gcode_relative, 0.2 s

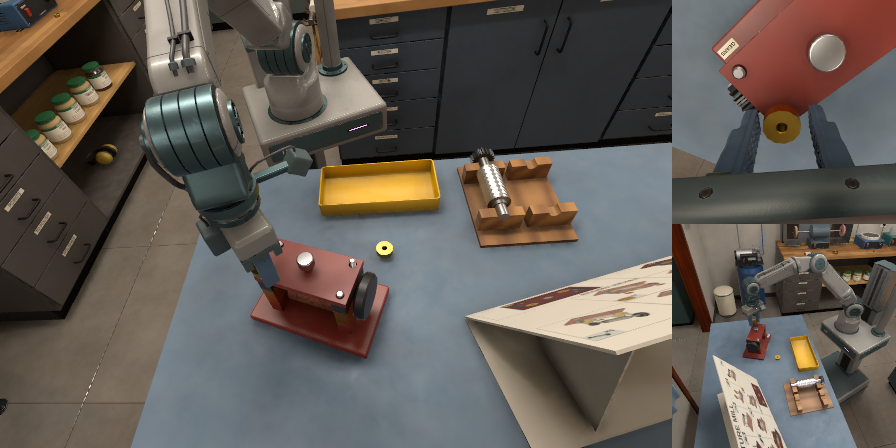R 643 -177 138, 1 -1 -100, 97 25 1, 39. Camera 947 -120 548, -62 11 -77, 32 94 -12

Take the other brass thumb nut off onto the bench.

G91 G1 X-0.2 Y-0.8 Z-0.1 A0.1 B-0.2 C-23.8 S43.9
